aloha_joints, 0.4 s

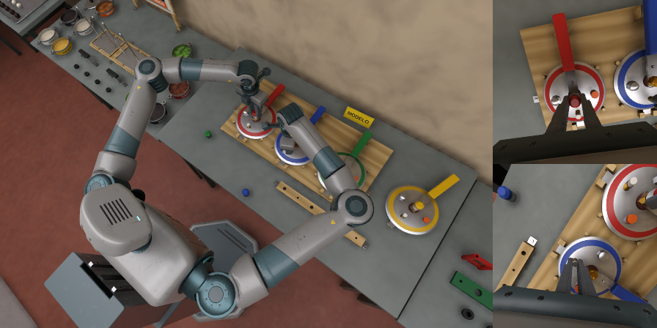R joints 88 25 -85 96 -91 95 135, 618 -87 914, 0 0 -100, 90 43 0, 12. L joints 98 26 -97 87 -83 86 -123, 672 126 928, 1 -1 -100, -5 -100 1, 28. Torso joints 640. Base. Camera 216 -345 1961, 22 32 -92, 61 -78 -12
[1.705, 0.462, -1.695, 1.510, -1.452, 1.498, -2.150, 0.22, 1.543, 0.439, -1.476, 1.676, -1.591, 1.659, 2.363, 0.09, 0.640, 0.000, 0.000, 0.000]

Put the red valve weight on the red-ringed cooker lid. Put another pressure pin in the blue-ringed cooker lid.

[1.710, 0.463, -1.693, 1.509, -1.447, 1.503, -2.152, 0.29, 1.543, 0.438, -1.476, 1.676, -1.591, 1.659, 2.362, 0.00, 0.640, 0.000, 0.000, 0.000]
